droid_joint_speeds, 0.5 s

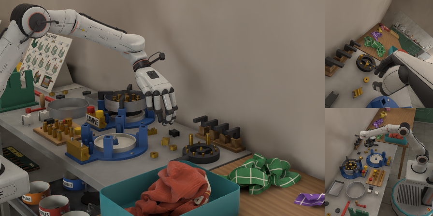R joints 3 33 81 -70 89 88, 683 -195 918, 3 -10 -99, -18 -98 9, 24, tips 21 44 176, 34 89 178, 9 89 178, -14 57 94, -30 55 84. Torso joints 437. Base. Camera -455 -1437 1513, 64 70 -31, 74 -68 -1

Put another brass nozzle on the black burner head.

[-0.30, -0.22, 0.33, 0.06, 0.42, 0.37, 0.82, 0.000, 0.000, 0.000, 0.000, 0.000, 0.000, 0.000, 0.000, 0.000, 0.000, 0.000, 0.000, 0.000, 0.000, 0.000, 0.000, 0.000, 0.000, 0.000]
